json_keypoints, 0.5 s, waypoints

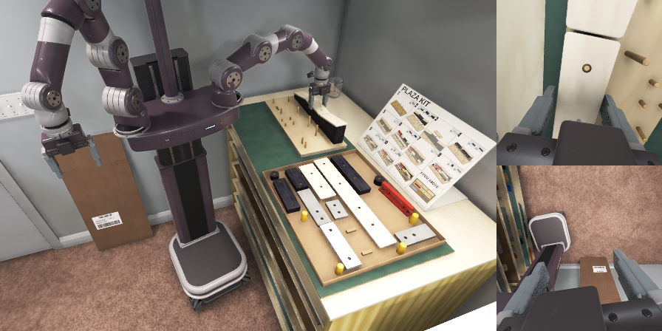R 248 -369 351, 0 0 -100, 0 -100 0, 94. L 2 718 106, 1 0 -100, -21 -98 0, 67. Base. Camera 1053 -238 919, -66 34 -66, 48 88 -2
{"right": {"points": [247.9, -368.7, 471.3, 247.9, -311.8, 351.3, 248.0, -425.8, 351.4]}, "left": {"points": [1.3, 718.1, 225.9, -7.0, 676.0, 105.8, 10.8, 760.8, 106.0]}, "base": [0.0, 0.0, 0.000]}

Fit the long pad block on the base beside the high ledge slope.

{"right": {"points": [248.1, -369.0, 471.2, 247.9, -311.9, 351.2, 247.9, -425.9, 351.2]}, "left": {"points": [6.5, 715.6, 246.9, -1.7, 673.5, 126.7, 16.0, 758.3, 127.0]}, "base": [-0.1, 0.0, 0.000]}
